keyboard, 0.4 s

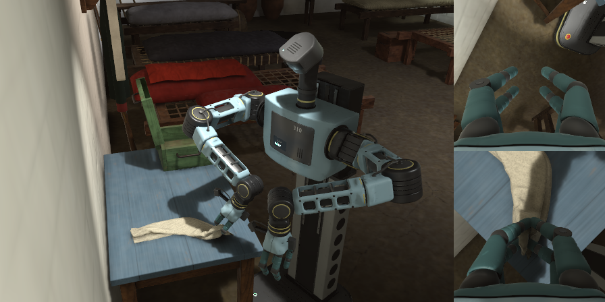R -21 948 1176, -41 88 23, 49 0 87, 0, tips 18 -2 131, 19 7 133, -19 0 125, -19 -16 128. L 135 863 884, 0 100 0, 55 0 84, 35, tips 19 26 131, 19 -26 131, -19 -26 131, -19 26 131. Base. Camera 1013, 0 48 88, 100 0 0

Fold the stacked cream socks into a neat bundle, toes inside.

R> a68 r35 w16 k7 q9 l17 index 0 0 -1 middle 0 0 -1 L> x1
